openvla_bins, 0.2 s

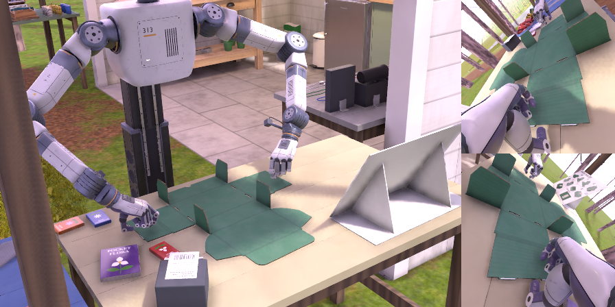R -270 232 1677, 15 90 42, 97 -21 11, 25, tips 16 20 106, 16 75 107, 6 44 74, -10 40 66, -22 39 60. L 168 84 1958, 0 95 32, 49 -28 83, 25, tips 16 -19 106, 16 -74 107, 6 -43 75, -10 -40 66, -21 -39 60. Base. Camera 880, -5 -91 -40

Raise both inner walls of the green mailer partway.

128 134 131 128 128 128 66 128 128 128 128 128 128 128 128 128 128 128 128 128 128 128 127 134 130 128 128 128 66 128 128 128 128 128 128 128 128 128 128 128 128 128 128 128 128 128 128
